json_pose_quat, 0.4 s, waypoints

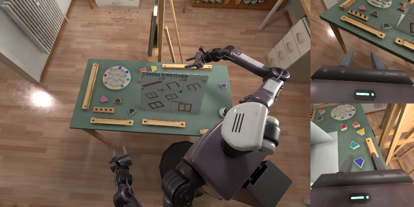R 555 -396 150, 64 45 -62, 58 -81 0, 51. L 393 332 118, 74 -26 -62, -33 -94 0, 48. Base. Camera 163 255 1089, 30 -26 -92, -66 -75 0
{"right": {"position": [0.555, -0.396, 0.150], "rotation": [0.131, -0.857, -0.276, -0.416], "gripper": 0.051}, "left": {"position": [0.393, 0.332, 0.118], "rotation": [0.074, 0.887, -0.152, 0.430], "gripper": 0.048}, "base": [0.000, 0.000, 0.000]}

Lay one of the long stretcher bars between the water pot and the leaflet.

{"right": {"position": [0.584, -0.468, 0.052], "rotation": [0.176, -0.822, -0.362, -0.403]}, "left": {"position": [0.393, 0.332, 0.119], "rotation": [0.075, 0.887, -0.152, 0.430]}}
